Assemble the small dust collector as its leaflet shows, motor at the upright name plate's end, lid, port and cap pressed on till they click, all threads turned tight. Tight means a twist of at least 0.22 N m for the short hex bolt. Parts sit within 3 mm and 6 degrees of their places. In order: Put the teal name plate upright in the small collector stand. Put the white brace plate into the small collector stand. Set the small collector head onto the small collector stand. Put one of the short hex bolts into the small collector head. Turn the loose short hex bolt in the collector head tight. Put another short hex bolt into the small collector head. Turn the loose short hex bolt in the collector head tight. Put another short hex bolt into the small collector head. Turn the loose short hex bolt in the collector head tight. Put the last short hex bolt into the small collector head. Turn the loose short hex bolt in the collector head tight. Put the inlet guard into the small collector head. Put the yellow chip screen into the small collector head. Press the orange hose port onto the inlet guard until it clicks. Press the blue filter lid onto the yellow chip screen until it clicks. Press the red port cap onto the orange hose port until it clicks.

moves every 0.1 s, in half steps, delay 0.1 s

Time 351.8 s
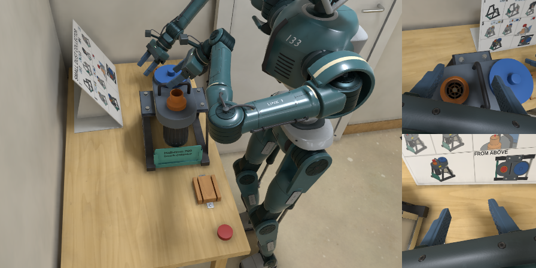C546 R450741573438571468453499588064e533648610 L490686488433573509516502599080e527656408

L544512406500466500500e518450446
L548520408500466500500e519440450
L552530410500464497500e519442457
L555536415500464497500e519448465
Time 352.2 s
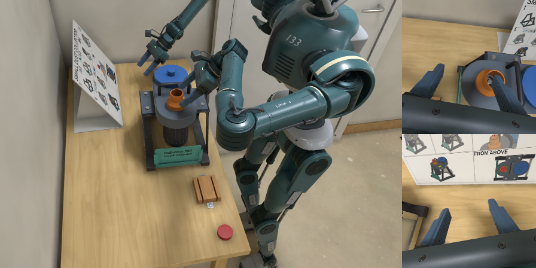C546 R450741573438571468453499588064e533648610 L497687470433574494494502600080e531647396

L557544417500464497500e518454473
L556552419500462497500e513466481
L555556425502462499500e509480489
L556560429502464499500e508502490
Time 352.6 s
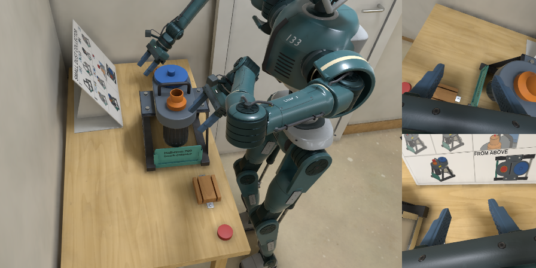C546 R450741573438571468453499588064e533648610 L509696451437575477467501594080e535638390

L552564432500466497500e510528486
L549570434500466497500e512548479
L549572437499466498500
L548574440500466500500
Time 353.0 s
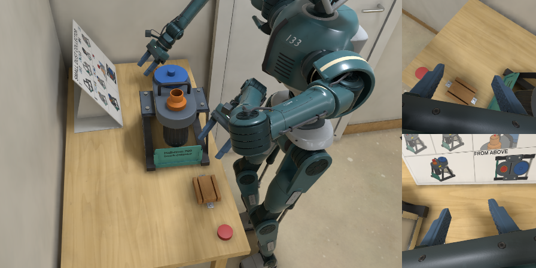C546 R450741573438571468453499588064e533648610 L522711434447576461441500581080e537642386

L543576443502468499500
L542580444502470499500
L538582446500476500500
L536584450500480500500
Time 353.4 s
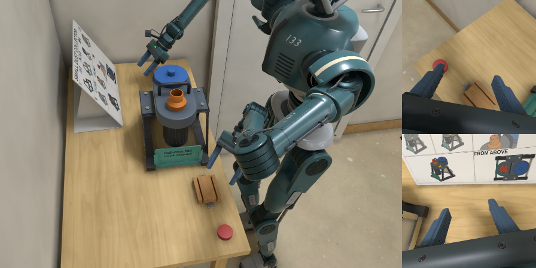C546 R450741573438571468453499588064e533648610 L531728421459576450423500564080e543655380

L533584453500486500500e545552474
L531582454500492500500e555554471
L527574459e558548472
L522564465e537530484
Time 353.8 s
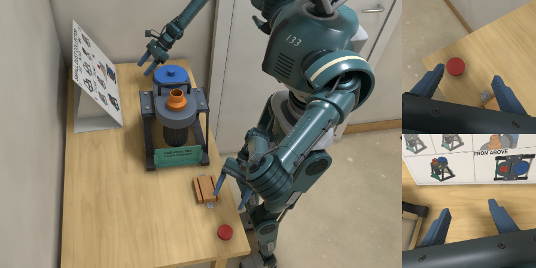C546 R450741573438571468453499588064e533648610 L539746411465576445416500554080e553667375

L514544478502500499500e510510498
L508526487e492498506
L504512495
hold
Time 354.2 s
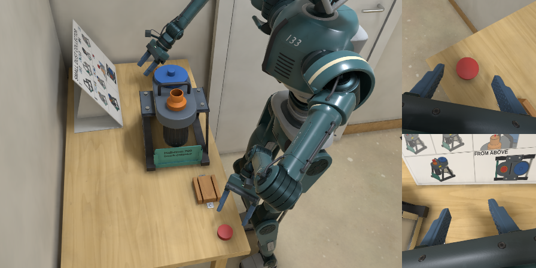C546 R450741573438571468453499588064e533648610 L542757405465576446416500554080e557671373

hold
L497506495
L493512490
L490522485e493500507
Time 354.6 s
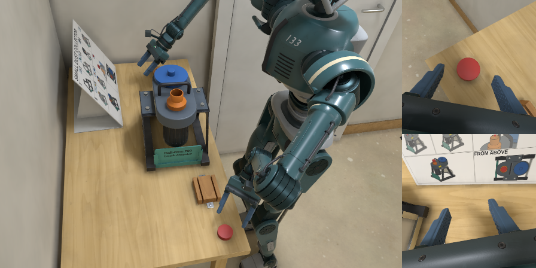C546 R450741573438571468453499588064e533648610 L542758404465577446416500554080e556671374

L487530482e488500511
L485534481e490502510
L487534482e492508510
L491530487e492508510
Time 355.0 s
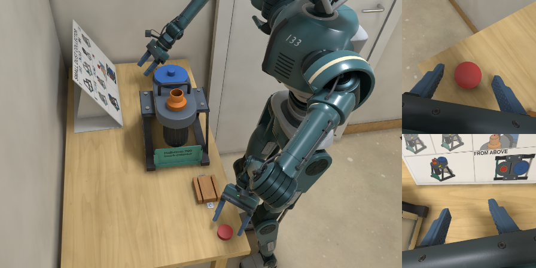C546 R450741573438572468453499588064e533648610 L539764401465576446416500554080e555671375

L494524492500500500500e494508509
L497516495
L498508497
L500504500
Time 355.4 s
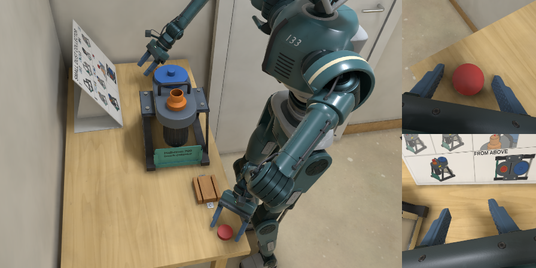C546 R450741573438571468453499588064e533648610 L538769399465576446416500554080e554672377

hold
L500500500
L500498500500500500460
L500500500500500500460
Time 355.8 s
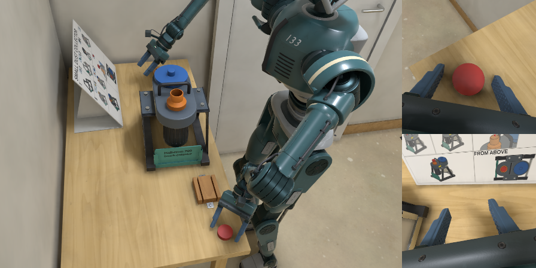C546 R450741573438571468453499588064e533648610 L538770399465576446416500554079e554673377

L500500500500500500460
L500500500500500500460
L500500500500500500460
L500500500500500500490
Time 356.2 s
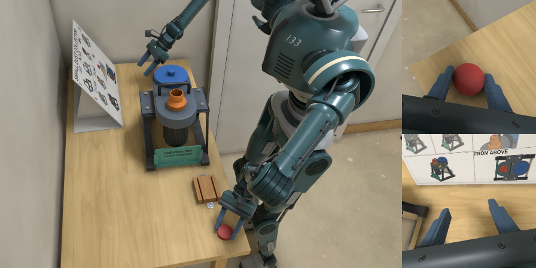C546 R450741573438571468453499588064e533648610 L538770399465576446416500554050e554673377

L500500500500500500490
L500500500500500500490
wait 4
L500494500
L500486500
L497476502
L494464509e511488485
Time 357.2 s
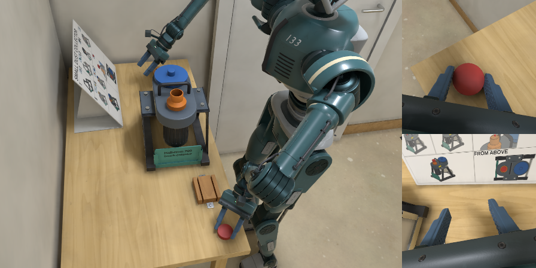C546 R450741573438571468453499588064e533648610 L538768399465576446416500554050e554672376

L484452523499502498500e517494483
L476444536499506498500e516500489
L466440548498510501500e502500499
L460438557498514501500e479492512
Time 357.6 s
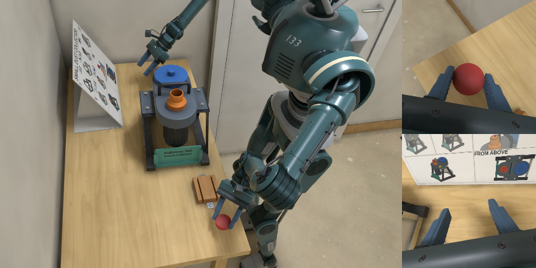C546 R450741573438571468453499588064e533648610 L535758404465577446417501556050e557670373

L457440561500520500500e467482518
L458446559500526500500e465476517
L462448554500532500500e469468512
L462450551501536502500e475466510
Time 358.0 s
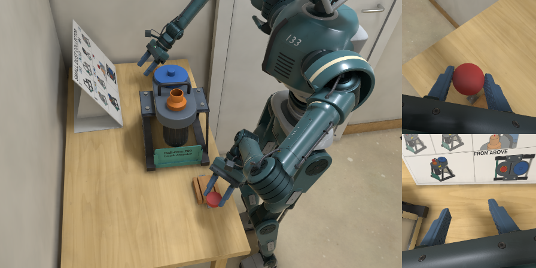C546 R450741573438571468453499588064e533648610 L526745416457576452426501567050e551667376

L464450550501538502500e477458506
L464450550500538500500
L466450548500536500500
L467450547500536500500
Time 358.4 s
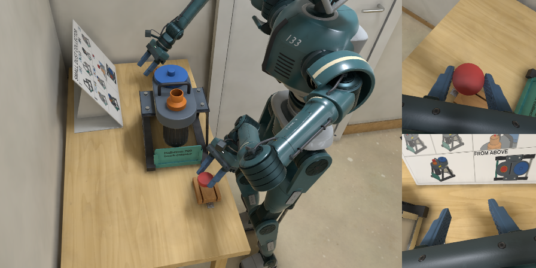C546 R450741573438571468453499588064e533648610 L518734427445576466448500585050e546658378

L467448547500536500500
L467448547500536500500e491450501
L469448546502536499500e496448501
L470446545503536500500e502446499
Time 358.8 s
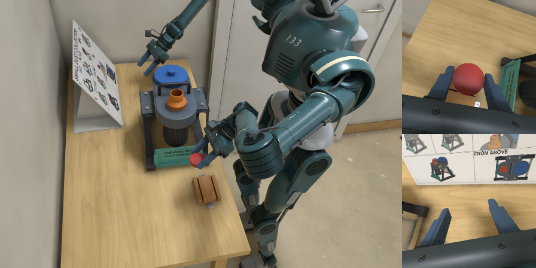C546 R450741573438571468453499588064e533648610 L511723437438576482473501596050e543648379

L471446542501536502500
L471446542500536500500
L472444544500536500500
L472444544500536500500e508446501
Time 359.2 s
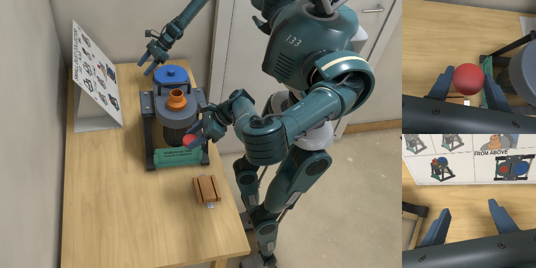C546 R450741573438571468453499588064e533648610 L505711447435576500500500600050e544637379

L474446543500536500500e509446503
L476446543502536499500e513450501
L478446545503534500500e511454505
L479448546501534502500
